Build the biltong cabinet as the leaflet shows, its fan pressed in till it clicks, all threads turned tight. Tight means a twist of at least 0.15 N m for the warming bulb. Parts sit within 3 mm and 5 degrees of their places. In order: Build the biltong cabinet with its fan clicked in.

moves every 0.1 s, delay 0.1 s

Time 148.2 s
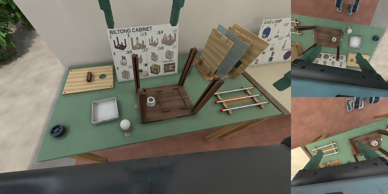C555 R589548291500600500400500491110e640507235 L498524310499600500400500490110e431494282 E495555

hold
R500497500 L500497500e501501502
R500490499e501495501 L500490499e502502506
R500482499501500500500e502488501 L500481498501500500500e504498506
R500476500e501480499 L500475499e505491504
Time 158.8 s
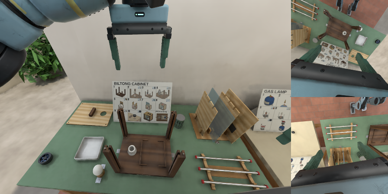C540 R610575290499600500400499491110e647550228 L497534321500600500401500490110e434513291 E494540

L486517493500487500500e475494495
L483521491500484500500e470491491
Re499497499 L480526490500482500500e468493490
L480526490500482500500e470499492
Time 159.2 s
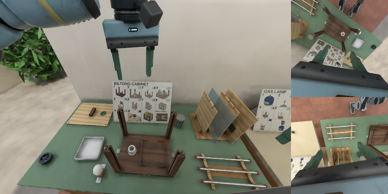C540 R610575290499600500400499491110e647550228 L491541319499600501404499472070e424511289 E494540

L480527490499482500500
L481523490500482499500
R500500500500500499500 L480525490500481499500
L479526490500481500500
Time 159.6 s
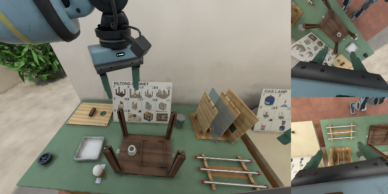C540 R610574289499600500400499491110e647549227 L483552313500600501415500447070e412511286 E494540

L480526490500482500500
L480526490499482500500
L480526491499481500500
L480526491500481500500e479505490
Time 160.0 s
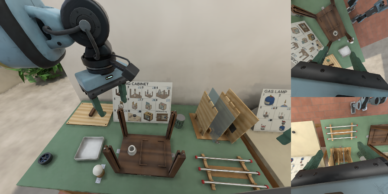C540 R610574289500600500400500491110e647549228 L474563309500600500433500426070e401516283 E494540

L481526490500482500500e479509491
L481525490500482500500e480515493
L481527491500482500500
L482526492500482500500
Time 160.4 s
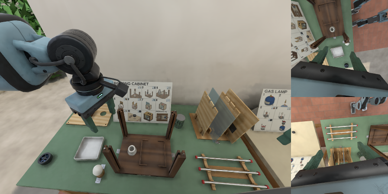C540 R610574289500600500400500491110e647549228 L465575305500600500457500410070e392520280 E494540

L483529491500481500500
L485528492500481500500
L486529493500482500500
L486530494500482500500
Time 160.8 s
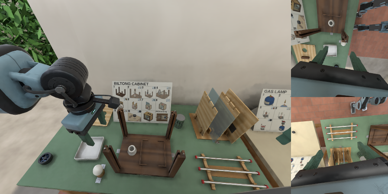C540 R610575290500600500400500491110e647549228 L458587301500600501484501401070e385526276 E494540

L487531494500482500500
L489531495500481500500e493511496
L490531495500481500500
L491531495500482500500
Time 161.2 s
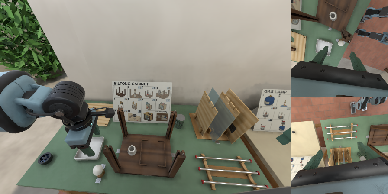C540 R610575290500600500400500491110e647549228 L452601298500600501512501401070e380532274 E494540

L491532496500482500500
L491533497500482500500
L491533496500482500500
L491533496501481500500
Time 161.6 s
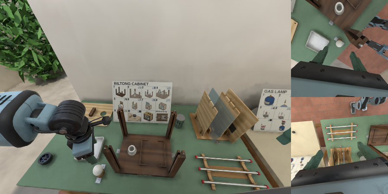C540 R610575290500600500400500491110e647549228 L448615296500600500538500408070e377540273 E494540

L491533496501481500500
L492533496500482500500e497516498
L492532496500482500500e498515498
R500500500 L492531496500482500500
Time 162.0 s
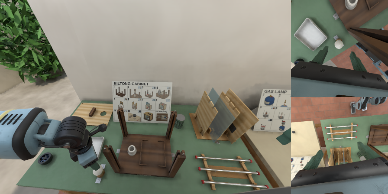C540 R610574289500600500400500491110e647549228 L445629294500600500563501422070e376548271 E494540

L494529497500484500500
L496525498500486500500
L498518499501490500500
L499512500501494500500
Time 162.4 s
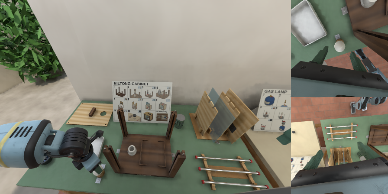C540 R610574289500600500400500491110e647549228 L442641293499600500580501440070e375555271 E494540

L500506500500497500500
hold
hold
hold
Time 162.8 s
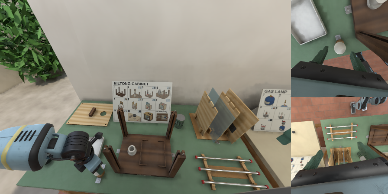C540 R610574289500600500400500491110e647549228 L442645293499600500583501445070e375557270 E494540

L500507499
L500514498500501500500
L500520498
L500522499e505509503
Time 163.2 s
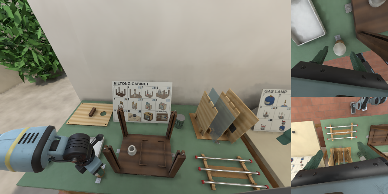C540 R610574289500600500400500491110e647549228 L442649292499600500583501444070e376559271 E494540

L500519500
L500514500
L500508499
hold
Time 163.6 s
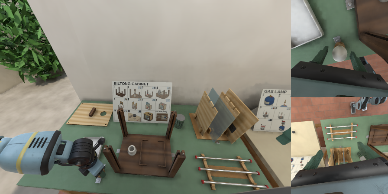C540 R610575290500600500400500491110e647549228 L442657292499600500583501444070e378564272 E494540

hold
L500500500500500500468
hold
L500501501
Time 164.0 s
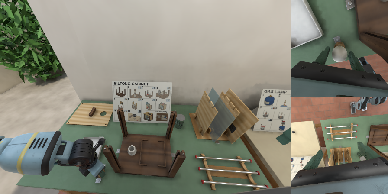C540 R610575290500600500400500491110e647549228 L442657292499600500583501444053e378564272 E494540

hold
hold
hold
L500492500500500499494
L500483500
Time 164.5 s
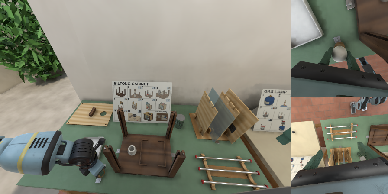C540 R610575290500600500400500491110e647549228 L442657292499600500583501444043e378564272 E494540

L500479500500504500500
L500479500500508501500
L500481502500511500500
L499484505500514500500e499486502
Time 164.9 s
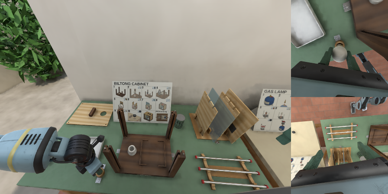C540 R610575290500600500400500491110e647549228 L442649292500600500579501439043e376559271 E494540

L498489509499515500500e502487504
L498493514499515500500
L499496518500514500500
L499499521500514500500
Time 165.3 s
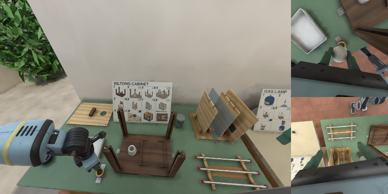C540 R610575290500600500400500491110e647549228 L441643296500600500564500424043e376554272 E494540

L502499525500514500500
L506499528501514500500
L514500531501513500500
L521500532500511500500
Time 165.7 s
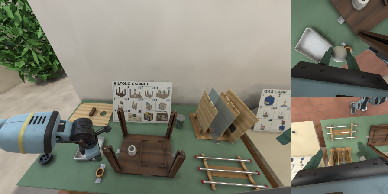C540 R610575290500600500400500491110e647549228 L442643307500600500547500412043e380553276 E494540

L529500528500511500500e530500524
L534499521500512500500e532500523
L536500512501514500500e531501520
L536500504501514500500
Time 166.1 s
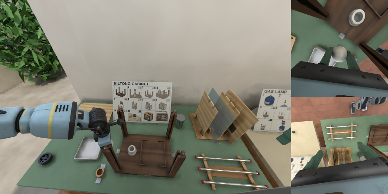C540 R610575290500600500400500491110e647549228 L454643319500600500530500405043e393554286 E494540

L536500499500514500500
L536500497500515500500
L534500498500514499500
L531500498500512499500
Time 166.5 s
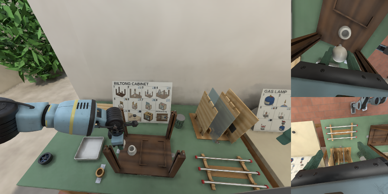C540 R610575290500600500400500491110e647549228 L470643319499600500508500400043e405555292 E494540

L523502498500509500500
L514503498500506500500
L507502500500503500500
hold
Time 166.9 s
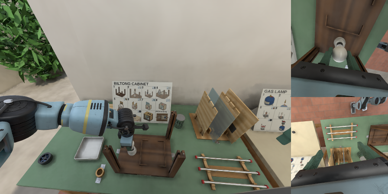C540 R610575290500600500400500491110e647549228 L480644318500600500494500400043e413557295 E494540

L500500500
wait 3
L500501500
L499503500
L499505500
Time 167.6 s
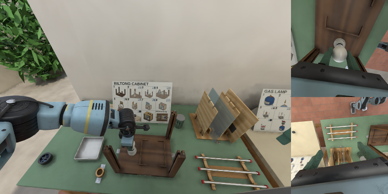C540 R610575290500600500400500491110e647549228 L480644318500600500493500400043e414557295 E494540

L500505500
L500505500
L500505500
L500505500
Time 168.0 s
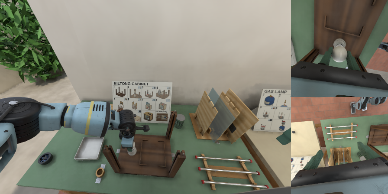C540 R610575290500600500400500491110e647549228 L480646318500600500493500400043e414558295 E494540

L500505500
L500505500
L500505500
L500505500
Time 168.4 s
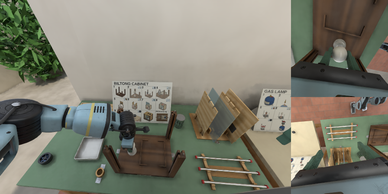C540 R610575290500600500400500491110e647549228 L480648318500600500493500400043e415560295 E494540

L500500500
hold
hold
hold
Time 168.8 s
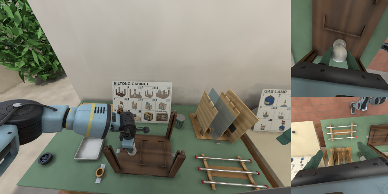C540 R610575290500600500400500491110e647549228 L480649318500600500493500400043e415560295 E494540

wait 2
L499500500500522501500
L499501500500543501500
L499501500500551500500
L499501500500551500500
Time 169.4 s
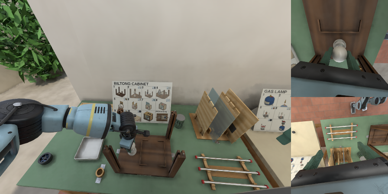C540 R610575290500600500400500491110e647549228 L480649318499600500462500407043e415559295 E494540

L499501500500552501500e504494502
L499501500500552501500
L499501500500552501500
L499501500500551501500
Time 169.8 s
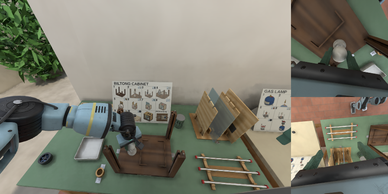C540 R610575290500600500400500491110e647549228 L480649318500600501408500460043e416557296 E494540

L499501500500551501500
L499501500500548501500e504495502
L499501500500531501500
L499501500500512501510
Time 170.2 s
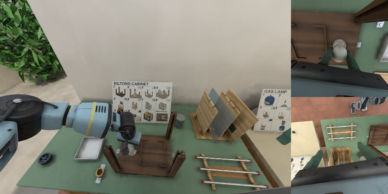C540 R610575289500600500400500491110e647549228 L480649318500600501406500534043e416556296 E494540

L499501500500502501509
L500500500500495500500
L501499500500478500500
L501500500500460500500
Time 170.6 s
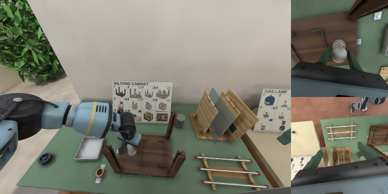C540 R610574289500600500400500491110e647549227 L480649318500600500409500541052e417556296 E494540

L500500500500451500500
L500500501500450500500
L500500500500450500500e500501499
L500500500500450500500
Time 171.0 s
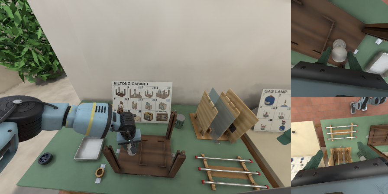C540 R610574289500600500400500491110e647549228 L480649318500600500403500476052e416558296 E494540

L500500500500450500500
L500501499500450500500
L500500500501450500500
L500500500501450500500
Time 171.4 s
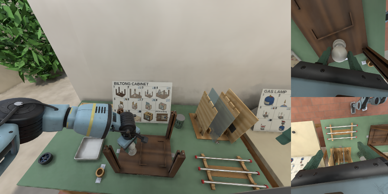C540 R610575290500600500400500491110e647549228 L480650318499600500446500416052e415559296 E494540

L500500500500450500500
L500500500500450500500e498503500
L500500500500450500500
L500500500500450500500
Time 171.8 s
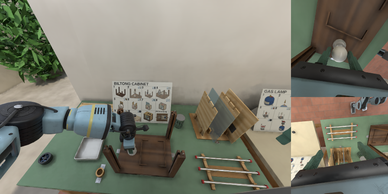C540 R610575290500600500400500491110e647549228 L480649318499600500518500402052e415561295 E494540

L500500501501450500500
L500500500501450500500
L500500499500450500500e498504498
L500500500500454500500
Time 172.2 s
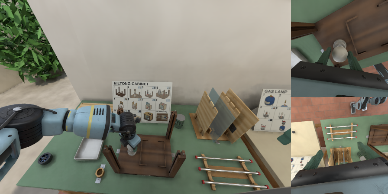C540 R610574289500600500400500491110e647549227 L480649318499600500580501440052e413564294 E494540

L500500501500470500500
L500501500500488500486
L500500500500498500500
L500500499500505500500
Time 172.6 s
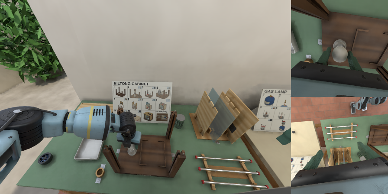C540 R610575289500600500400500491110e647549228 L480649318499600500598501482049e413565294 E494540

L499500500500523500500
L499500500500541500500
L499500500500549500494
L499500500500550500500e503491502
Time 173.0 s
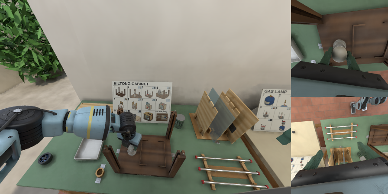C540 R610575289500600500400500491110e647549228 L480649318500600500588501453043e413564294 E494540

L499500500500550500500
L499500500500551500500
L499500500500551501500
L499500500500551501500
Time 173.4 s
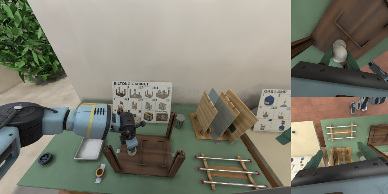C540 R610575290500600500400500491110e647549228 L480650318500600501532500405043e414562295 E494540

L499500500500551500500
L499500500500550500500e503493502
L499500500500550501500
L499500500500550501500
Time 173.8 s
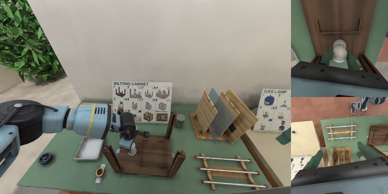C540 R610575290500600500400500491110e647549228 L480650318500600500458500409043e415560295 E494540

L499500500500550500500
L499500500500550500500
L499500500500550501500
L499500500500550501500e504493502
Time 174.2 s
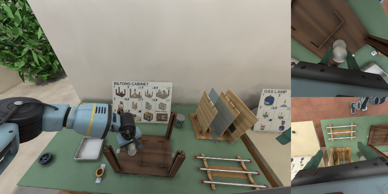C540 R610575290500600500400500491110e647549228 L480650318500600501408500462043e416558296 E494540

L499500500500550501500
L499500500500547501500
L499500500500531501500
L499500500500512501510
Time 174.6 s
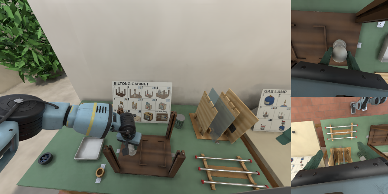C540 R610575290500600500400500491110e647549228 L480650318500600500406500534043e416556296 E494540

L499500500500502501509
L499500500500495501500
L501500500500478500500
L501500500500460500500
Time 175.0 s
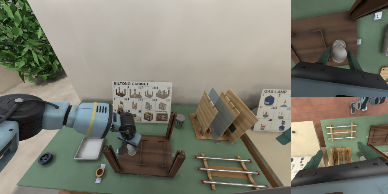C540 R610575290500600500400500491110e647549228 L480650318500600500409499541052e417556296 E494540

L500500500500451500500
L500499501500450500500e499501500
L500500500500450500500
L500500500500450500500
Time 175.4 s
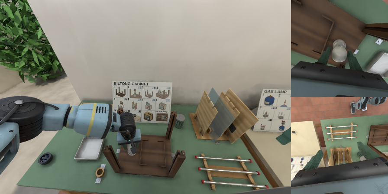C540 R610575290500600500400500491110e647549228 L480650318500600500403500476052e416558296 E494540

L500500500500450500500
L500500500500450500500
L500500500501450500500
L500500500501450500500e499502499
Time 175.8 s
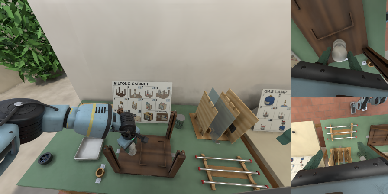C540 R610575290500600500400500491110e647549228 L480650318500600500446500416052e415560295 E494540

L500500500500450500500
L500500500500450500500
L500501500500450500500
L500500500500450500500
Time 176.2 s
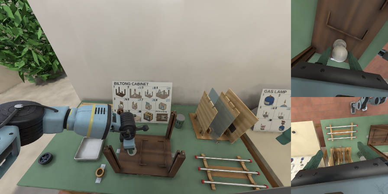C540 R610575290500600500400500491110e647549228 L480650318499600500518500402052e415561295 E494540

L500500500500450500500
L500500500501450500500e498503499
L500500500501451500500
L500500500500454500500
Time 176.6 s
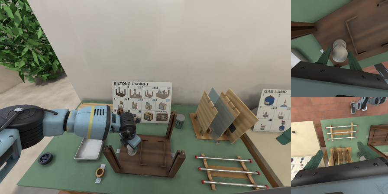C540 R610575290500600500400500491110e647549228 L480650318499600500580501440052e414564294 E494540

L500500500500471500500
L500500500500489500500
hold
hold
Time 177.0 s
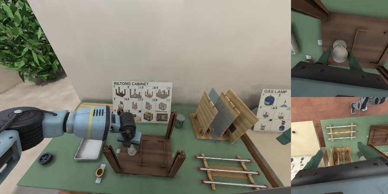C540 R610575290500600500400500491110e647549228 L480650318499600500598501482052e413566294 E494540

L500500500500501500486
hold
hold
hold
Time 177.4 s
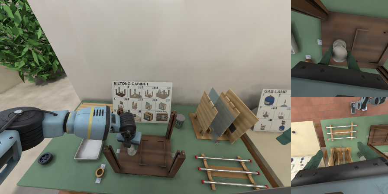C540 R610575290500600500400500491110e647549228 L480650318499600500598501481044e413566294 E494540

L499500500500503500500
L499500500500521500494
L499500500500540500500
L499500500500549500500e503492503
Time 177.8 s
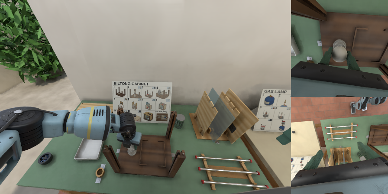C540 R610575290500600500400500491110e647549228 L480650318500600500595500469043e413565294 E494540

L499500500500550500500
L499500500500551500500
L499500500500551500500
L499500500500551500500
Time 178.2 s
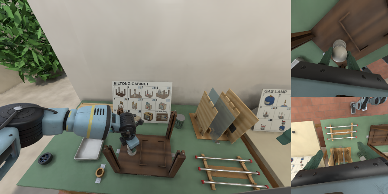C540 R610575289500600500400500491110e647549228 L480650318500600500549500413043e414563295 E494540

L499500500500550501500e504492502
L499500500500551501500
L499500500500551500500
L499500500500550500500
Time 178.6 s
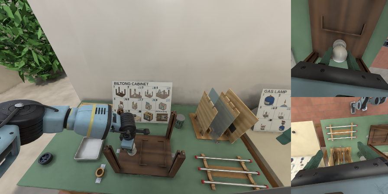C540 R610575290500600500400500491110e647549228 L480650318500600500476500403043e415560295 E494540

L499500500500550500500
L499500500500550501500e504493502
L499500500500550501500
L499500500500550501500
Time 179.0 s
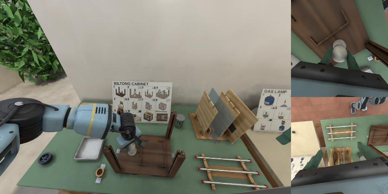C540 R610575290500600500400500491110e647549228 L480650318500600500416500445043e416558296 E494540

L499500500500550501500
L499500500500550501500
L499500500500547501500
L499500500500530501500
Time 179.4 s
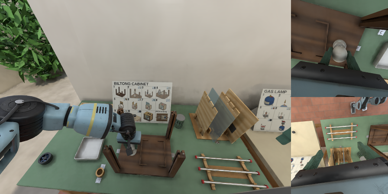C540 R610575290500600500400500491110e647549228 L480651318500600501402500517043e416557296 E494540

L499500500500512501510
L499500500500502501509
L500500500500496501500e503497501
L501500500500478500500e502498501
